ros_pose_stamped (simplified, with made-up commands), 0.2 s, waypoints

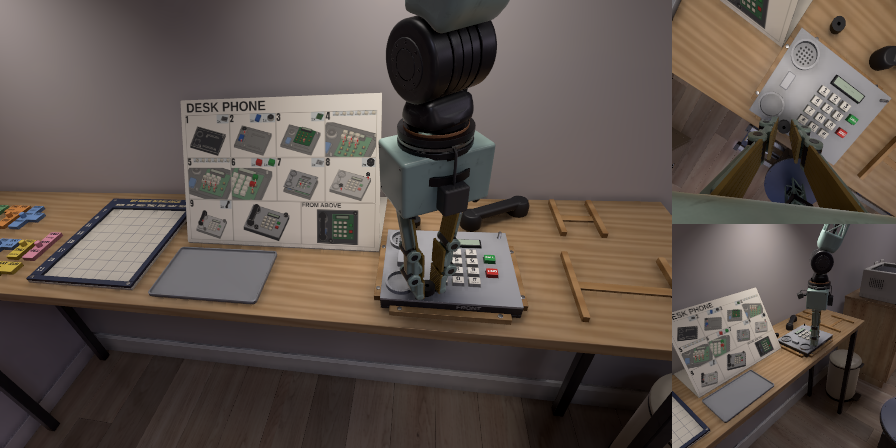R 464 -526 62, 0 0 -100, -89 -45 0, 24. Camera 480 -83 520, 21 -77 -61, -98 -18 -11
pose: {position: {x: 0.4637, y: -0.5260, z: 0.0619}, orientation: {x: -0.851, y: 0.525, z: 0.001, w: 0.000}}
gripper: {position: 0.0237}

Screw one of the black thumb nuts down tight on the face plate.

pose: {position: {x: 0.4637, y: -0.5260, z: 0.0622}, orientation: {x: -0.742, y: 0.671, z: 0.001, w: 0.000}}
gripper: {position: 0.0130}
